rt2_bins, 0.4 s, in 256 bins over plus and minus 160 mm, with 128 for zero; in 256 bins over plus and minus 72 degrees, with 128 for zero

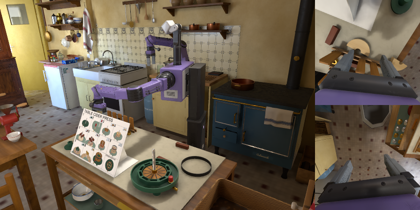R 371 -207 422, 0 0 -100, 0 100 0, 94. L 468 481 147, 1 9 -100, 100 -8 0, 78. Base. Camera -519 1656 794, 39 -85 -35, -92 -40 -4

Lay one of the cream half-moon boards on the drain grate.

0 128 128 128 128 128 128 0 110 132 122 129 128 50 43 128 128 128
